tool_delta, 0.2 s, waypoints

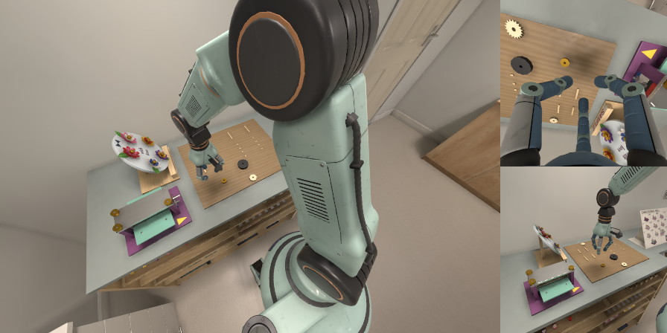R -160 539 353, -2 100 0, -97 -2 -23, 39, tips 0 -28 146, 24 14 146, -24 13 147. Base. Camera 691, 0 82 57, 100 0 0

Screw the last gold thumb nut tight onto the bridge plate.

R494486515501500466501t500500500i499500500m500500500
